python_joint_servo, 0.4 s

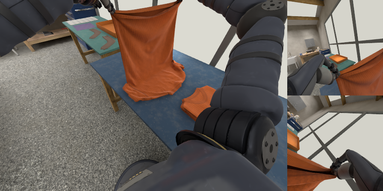R joints 136 60 -137 53 58 -24 39, 678 -705 1232, 54 -51 -67, 67 -23 71, 0, tips 14 42 125, 23 49 125, 7 51 126, -10 43 56, -22 42 51. L joints 108 -5 -77 66 51 -51 80, 627 -244 1233, 34 -59 -73, -86 13 -50, 0, tips 12 -43 123, 22 -43 123, 7 -54 126, -10 -43 56, -22 -42 51. Torso joints 618. Base. Head -35 50. Camera 113 -45 1325, 53 -37 -77, -57 -82 0
right.servo_j([2.380, 1.041, -2.389, 0.933, 1.008, -0.427, 0.683])
right.gripper.move(0.000)
right.move_thumb(0.014, 0.042, 0.125)
right.move_index(0.023, 0.049, 0.125)
right.move_middle(0.007, 0.051, 0.126)
right.move_ring(-0.010, 0.043, 0.056)
right.move_little(-0.022, 0.042, 0.051)
left.servo_j([1.881, -0.090, -1.349, 1.145, 0.886, -0.896, 1.395])
left.gripper.move(0.000)
left.move_thumb(0.012, -0.043, 0.123)
left.move_index(0.022, -0.043, 0.123)
left.move_middle(0.007, -0.054, 0.126)
left.move_ring(-0.010, -0.043, 0.056)
left.move_little(-0.022, -0.042, 0.051)
torso.move(0.618)
base.move(0.000, 0.000, 0.000)
head.move(-0.611, 0.873)

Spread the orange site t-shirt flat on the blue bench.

right.servo_j([2.392, 1.053, -2.389, 0.948, 0.996, -0.434, 0.684])
right.move_thumb(0.019, 0.077, 0.106)
right.move_index(0.019, 0.033, 0.117)
right.move_middle(0.004, 0.034, 0.116)
right.move_ring(-0.010, 0.044, 0.056)
right.move_little(-0.021, 0.041, 0.051)
left.servo_j([1.881, -0.087, -1.348, 1.158, 0.880, -0.904, 1.404])
left.move_thumb(0.020, -0.075, 0.106)
left.move_index(0.018, -0.032, 0.118)
left.move_middle(0.005, -0.037, 0.117)
left.move_ring(-0.011, -0.043, 0.056)
left.move_little(-0.021, -0.042, 0.051)
base.move(0.002, 0.000, 0.000)
